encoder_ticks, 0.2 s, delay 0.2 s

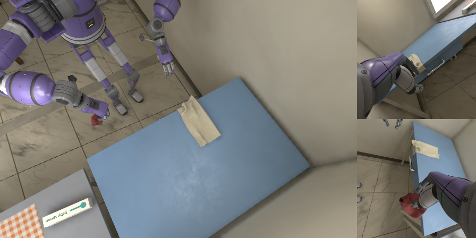R joints 130 68 -107 110 94 -64 -4, 465 -266 944, -21 -21 -95, 68 67 -30, 9, tips 14 32 126, 21 55 126, 4 56 126, -13 48 122. L joints 120 59 -119 132 17 -50 84, 475 130 886, 22 -8 -97, -90 36 -23, 32, tips 15 -24 124, 21 -70 125, 4 -70 125, -12 -71 122. Torso joints 408. Base. Camera 966 -259 1785, -26 26 -93, 69 72 1
3531,2823,834,3296,3119,1321,2001,9,14,32,126,21,55,126,4,56,126,-13,48,122,3411,2724,696,3550,2239,1481,2999,32,15,-24,124,21,-70,125,4,-70,125,-12,-71,122,408,0,0,2048

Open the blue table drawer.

3530,2823,834,3295,3119,1321,2001,0,15,37,124,21,52,125,4,53,126,-13,48,122,3134,2532,765,3384,1784,1356,3248,32,15,-23,124,21,-70,125,4,-70,125,-12,-71,122,408,0,0,2048
